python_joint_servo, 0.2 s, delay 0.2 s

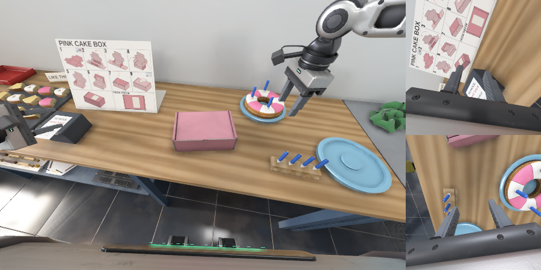R joints 121 47 -125 98 110 -77 -52, 460 -248 198, 0 0 -100, 100 8 0, 60. L joints 94 111 -111 110 109 -16 -109, 414 496 159, 85 -14 -51, -53 -11 -84, 42. Torso joints 459. Base. Head 2 52. Camera 115 3 475, 62 2 -79, 3 -100 0
right.servo_j([2.116, 0.812, -2.177, 1.715, 1.918, -1.342, -0.901])
right.gripper.move(0.060)
left.servo_j([1.637, 1.938, -1.945, 1.924, 1.906, -0.287, -1.907])
left.gripper.move(0.042)
torso.move(0.459)
base.move(0.000, 0.000, 0.000)
head.move(0.033, 0.907)

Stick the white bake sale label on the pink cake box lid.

right.servo_j([2.110, 0.809, -2.180, 1.719, 1.913, -1.337, -0.893])
left.servo_j([2.033, 2.153, -2.156, 1.690, 2.208, -0.584, -2.585])
left.gripper.move(0.044)
torso.move(0.461)
